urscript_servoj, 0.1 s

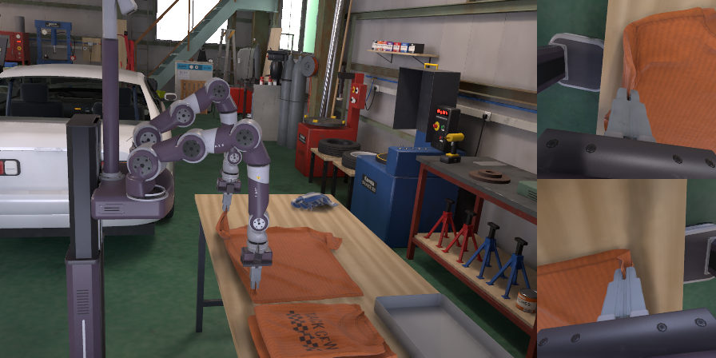R joints 17 67 -5 114 -5 4 -102, 405 -296 882, 0 -1 -100, -100 0 0, 3. L joints 4 54 -12 129 -2 14 -93, 382 210 968, -8 0 -100, 100 -1 -8, 3. Torso joints 841. Base. Camera 56 -1736 1654, 24 93 -27, 97 -23 7
servoj([0.2984, 1.1610, -0.0904, 1.9886, -0.0913, 0.0773, -1.7808]) # right
rq_move(248) # right
servoj([0.0626, 0.9404, -0.2110, 2.2492, -0.0264, 0.2406, -1.6206]) # left
rq_move(247) # left
set_torso([0.841])
set_base([0.000, 0.000, 0.0000])

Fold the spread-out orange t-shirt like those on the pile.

servoj([0.2849, 1.1753, -0.1207, 1.9277, -0.0547, 0.1828, -1.8040]) # right
rq_move(255) # right
servoj([0.0587, 0.9379, -0.2362, 2.1779, 0.0047, 0.3260, -1.6412]) # left
rq_move(253) # left
